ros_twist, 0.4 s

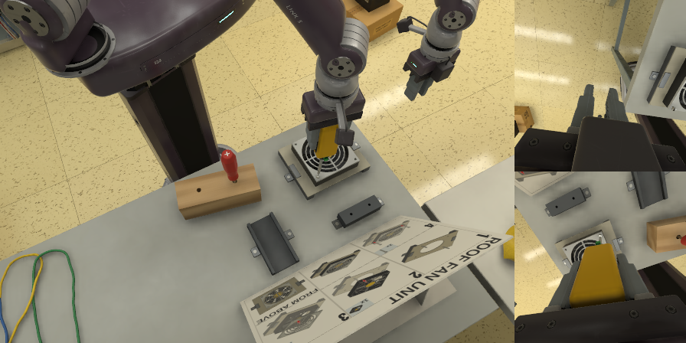R 436 62 223, 1 0 -100, -49 -87 -1, 46. L 471 353 141, 1 0 -100, -30 -95 0, 20. Base. Camera 642 -280 821, -36 29 -88, 69 72 -5

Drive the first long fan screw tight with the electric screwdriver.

right_twist: {linear: {x: -0.003, y: 0.002, z: -0.018}, angular: {x: 0.00, y: 0.00, z: 0.00}}
right_gripper: {position: 0.036}
left_twist: {linear: {x: 0.000, y: 0.000, z: 0.000}, angular: {x: 0.00, y: 0.00, z: 0.00}}
left_gripper: {position: 0.020}
cmd_vel: {linear: {x: 0.000, y: 0.000}, angular: {z: 0.000}}
